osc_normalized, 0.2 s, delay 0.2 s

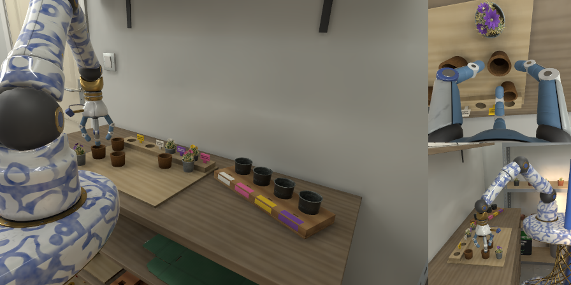R 438 351 83, 1 -1 -100, 61 79 0, 61, tips 0 -39 147, 33 19 147, -33 19 146. Base. Camera -167 -523 435, 81 49 -33, 53 -84 5

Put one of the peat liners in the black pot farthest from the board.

[-0.010, 0.004, -0.035, 0.000, 0.000, 0.000, 0.13, 0.000, 0.000, 0.000, 0.000, 0.000, 0.000, 0.000, 0.000, 0.000, 0.000, 0.000, 0.000]
